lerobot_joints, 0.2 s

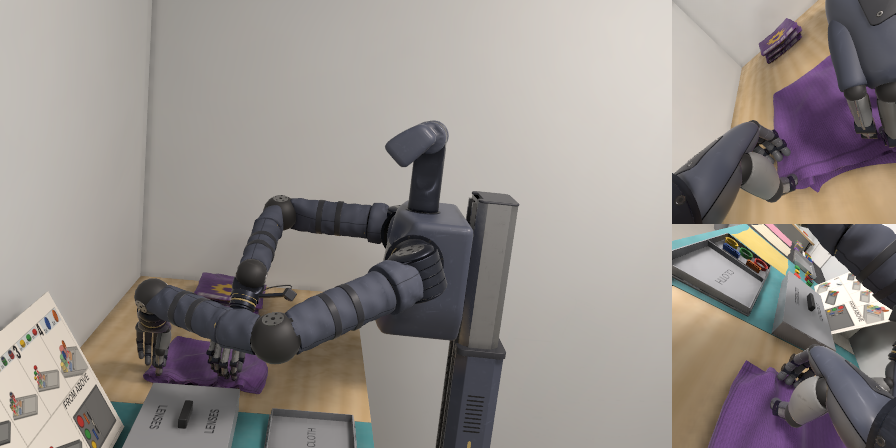R joints 90 11 -107 98 77 -37 16, 437 133 836, 0 0 -100, 21 98 0, 27, tips 15 26 124, 21 68 125, 4 68 125, -13 68 122, -28 71 109. L joints 68 35 -68 73 98 -67 -51, 605 141 833, 0 0 -100, -18 98 0, 27, tips 15 -26 124, 21 -68 125, 4 -68 125, -13 -68 121, -27 -70 109. Torso joints 625. Base. Camera 228 1734 1536, 1 -98 -21, -100 -3 9
{"right_j1.pos": 90.3, "right_j2.pos": 10.8, "right_j3.pos": -107.0, "right_j4.pos": 98.4, "right_j5.pos": 77.3, "right_j6.pos": -36.9, "right_j7.pos": 16.5, "right_grip.pos": 28, "right_thumb_x.pos": 15.1, "right_thumb_y.pos": 25.7, "right_thumb_z.pos": 124.0, "right_index_x.pos": 21.1, "right_index_y.pos": 67.6, "right_index_z.pos": 125.4, "right_middle_x.pos": 4.2, "right_middle_y.pos": 68.3, "right_middle_z.pos": 125.1, "right_ring_x.pos": -12.5, "right_ring_y.pos": 68.4, "right_ring_z.pos": 121.5, "right_little_x.pos": -27.7, "right_little_y.pos": 70.8, "right_little_z.pos": 108.9, "left_j1.pos": 67.6, "left_j2.pos": 35.4, "left_j3.pos": -68.5, "left_j4.pos": 72.5, "left_j5.pos": 98.5, "left_j6.pos": -67.2, "left_j7.pos": -51.5, "left_grip.pos": 28, "left_thumb_x.pos": 15.1, "left_thumb_y.pos": -25.8, "left_thumb_z.pos": 124.4, "left_index_x.pos": 21.1, "left_index_y.pos": -68.1, "left_index_z.pos": 125.3, "left_middle_x.pos": 4.0, "left_middle_y.pos": -67.8, "left_middle_z.pos": 124.9, "left_ring_x.pos": -12.6, "left_ring_y.pos": -68.4, "left_ring_z.pos": 121.5, "left_little_x.pos": -27.5, "left_little_y.pos": -70.3, "left_little_z.pos": 108.9, "t1.pos": 624.5, "forward.pos": 0.0, "left.pos": 0.0, "turn_left.pos": 0.0}

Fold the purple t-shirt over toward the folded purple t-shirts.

{"right_j1.pos": 90.1, "right_j2.pos": 10.7, "right_j3.pos": -107.1, "right_j4.pos": 98.3, "right_j5.pos": 77.1, "right_j6.pos": -36.8, "right_j7.pos": 16.4, "right_grip.pos": 28, "right_thumb_x.pos": 15.2, "right_thumb_y.pos": 25.3, "right_thumb_z.pos": 124.0, "right_index_x.pos": 20.6, "right_index_y.pos": 67.7, "right_index_z.pos": 125.4, "right_middle_x.pos": 4.2, "right_middle_y.pos": 68.4, "right_middle_z.pos": 125.1, "right_ring_x.pos": -12.6, "right_ring_y.pos": 68.3, "right_ring_z.pos": 121.6, "right_little_x.pos": -27.6, "right_little_y.pos": 70.6, "right_little_z.pos": 108.9, "left_j1.pos": 67.4, "left_j2.pos": 35.4, "left_j3.pos": -68.5, "left_j4.pos": 72.4, "left_j5.pos": 98.4, "left_j6.pos": -67.1, "left_j7.pos": -51.7, "left_grip.pos": 28, "left_thumb_x.pos": 15.3, "left_thumb_y.pos": -26.2, "left_thumb_z.pos": 124.7, "left_index_x.pos": 21.1, "left_index_y.pos": -68.1, "left_index_z.pos": 125.4, "left_middle_x.pos": 3.9, "left_middle_y.pos": -67.7, "left_middle_z.pos": 124.9, "left_ring_x.pos": -12.6, "left_ring_y.pos": -68.4, "left_ring_z.pos": 121.5, "left_little_x.pos": -27.4, "left_little_y.pos": -70.2, "left_little_z.pos": 108.9, "t1.pos": 624.5, "forward.pos": 0.2, "left.pos": 0.0, "turn_left.pos": 0.0}
